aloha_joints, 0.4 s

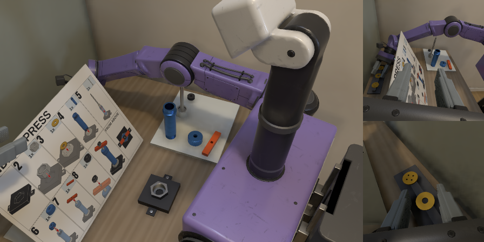R joints 102 -7 -3 43 -127 69 -127, 706 -28 36, 22 80 -56, 96 -27 0, 46. L joints 158 50 20 94 45 -86 112, 495 198 340, 0 -95 -31, -100 0 0, 42. Torso joints 670. Base. Camera -13 389 871, 35 -57 -74, -85 -52 -1
[2.763, 0.878, 0.350, 1.635, 0.786, -1.508, 1.957, 0.44, 1.788, -0.121, -0.059, 0.754, -2.221, 1.211, -2.223, 0.49, 0.670, 0.000, 0.000, 0.000]

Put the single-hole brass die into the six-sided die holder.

[2.764, 0.879, 0.350, 1.635, 0.786, -1.508, 1.957, 0.44, 1.785, -0.121, -0.060, 0.750, -2.222, 1.212, -2.221, 0.38, 0.670, 0.000, 0.000, -0.001]
